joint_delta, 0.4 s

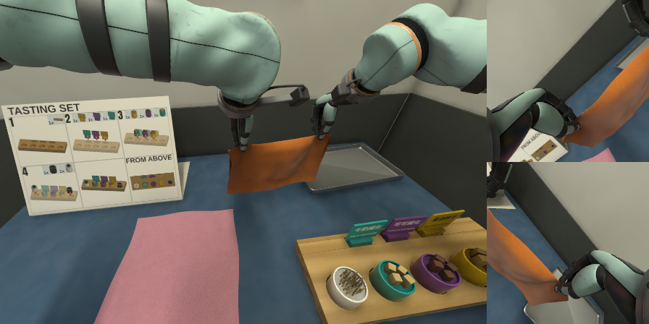R joints 132 67 -92 89 -105 74 -165, 651 -153 206, -1 0 -100, 95 30 -1, 0, tips 16 30 105, 17 42 103, 4 41 101. L joints 151 44 -108 92 123 -90 118, 592 31 208, 0 0 -100, -96 -30 0, 0, tips 15 -30 105, 18 -42 103, 4 -41 101. Torso joints 103. Base. Camera 268 3 410, 79 6 -61, 6 -100 -2

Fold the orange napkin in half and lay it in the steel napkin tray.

R502498500501498502502500t501507498i500499500m500500500 L501504500505499501501500t501493498i500503499m500500500 B539413475
